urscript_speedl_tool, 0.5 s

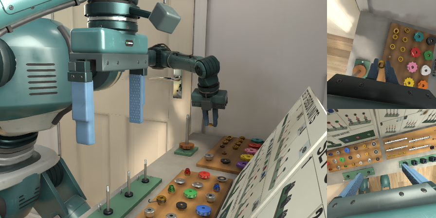R -65 91 370, 0 100 0, -41 0 -91, 110. L 169 223 941, 16 92 35, 91 0 -41, 19. Base. Camera 326, 0 19 98, 100 -2 0

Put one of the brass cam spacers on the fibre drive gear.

speedl(in_tool([0.000, 0.000, 0.000, 0.00, 0.00, 0.00]), a=5) # right
rq_move(0) # right
speedl(in_tool([-0.036, -0.116, -0.137, 0.00, 0.00, 0.00]), a=5) # left
rq_move(234) # left
set_base([0.000, 0.000, 0.000])
